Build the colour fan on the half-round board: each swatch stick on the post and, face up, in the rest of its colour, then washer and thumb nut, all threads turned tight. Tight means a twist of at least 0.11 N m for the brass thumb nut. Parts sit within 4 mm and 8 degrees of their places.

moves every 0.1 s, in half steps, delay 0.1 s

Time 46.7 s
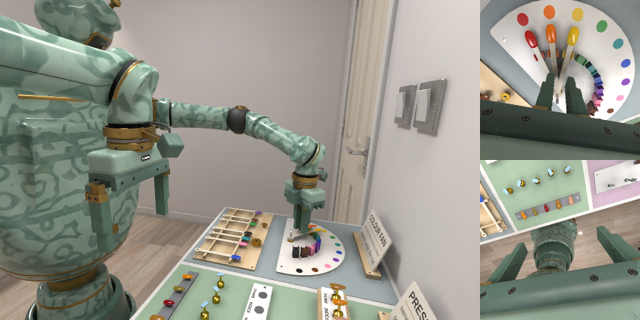C513 R461551336500600499468499405110e423487275 L542585406500600500546500411018e497514461

L418472529500528500500
L408482533500532500500
L404492534500534502500
L404500534502536502500
L404508534502536502500
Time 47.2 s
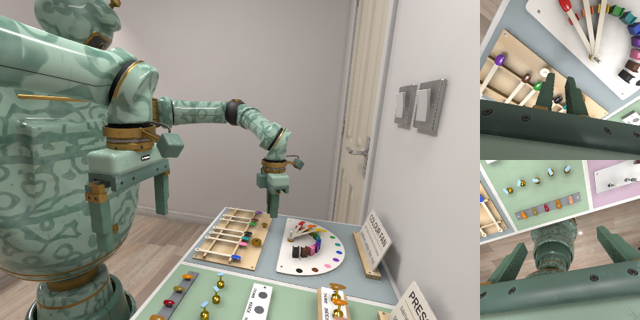C513 R461551337500600499468499405110e423487275 L521579414501600499521499402018e493509479

L412514531500536502500
L422518528500534502500
L439522522500534502500
L453522515500532502500
L471518508502524500500
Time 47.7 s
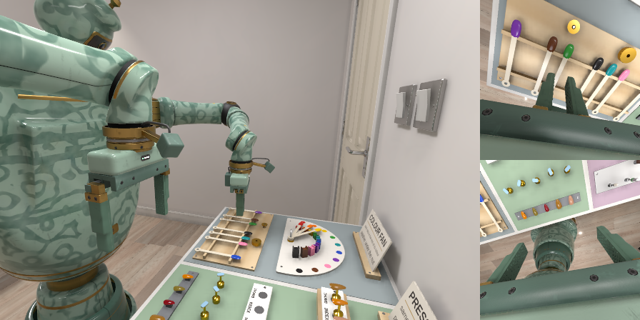C513 R461551337500600499468499405110e423487275 L499583421501600499488499401018e487512491

L488514505502516500500
L494508502
hold
hold
L500506500
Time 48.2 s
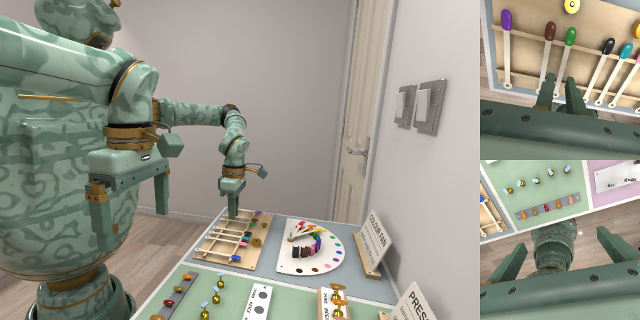C513 R461551337500600499468499405110e423487275 L495586423500600500476500403018e486514492

L500514500
L500518500
L500514500
L500508500
hold
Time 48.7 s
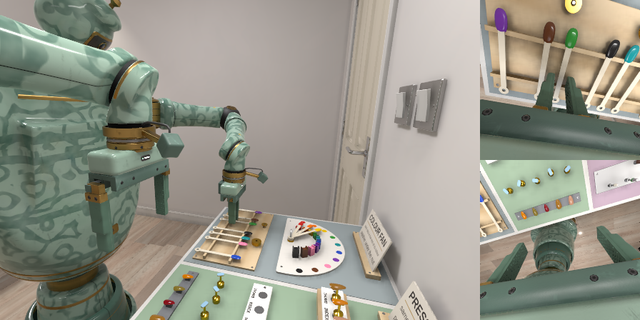C513 R461551337500600499468499405110e423487275 L495590423500600500476500403018e487516492

hold
L500500500500500500488
hold
hold
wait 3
L502492500
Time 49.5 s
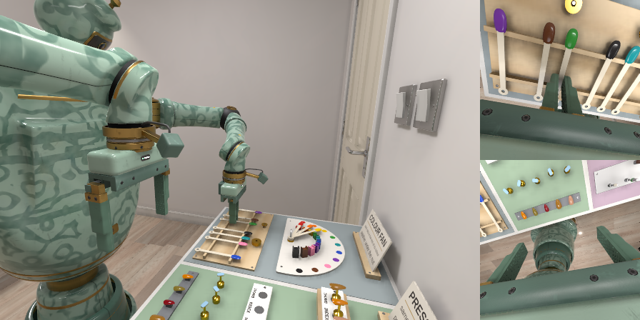C513 R461551337500600499468499405110e423487275 L495590423500600500476500403007e487516492

L508484496
L525476489500498500500
L543472482500496500500
L564472474500490500500
L580476469500484500500e523480457
